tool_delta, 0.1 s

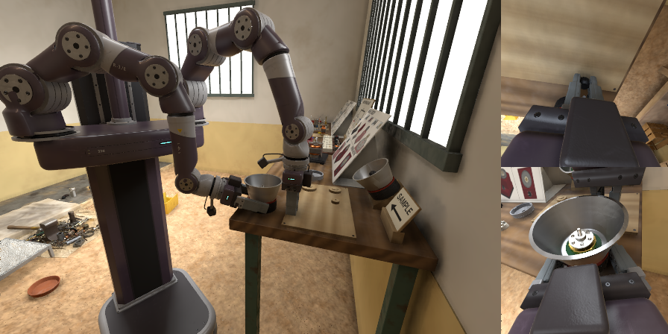R 34 309 616, 94 33 9, 10 0 -99, 84. L 120 312 571, 0 100 0, -34 0 -94, 18. Base. Camera 332, 0 31 95, 100 0 0

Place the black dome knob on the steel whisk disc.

R500500500500500500490 L500500495500500497482 B500500500
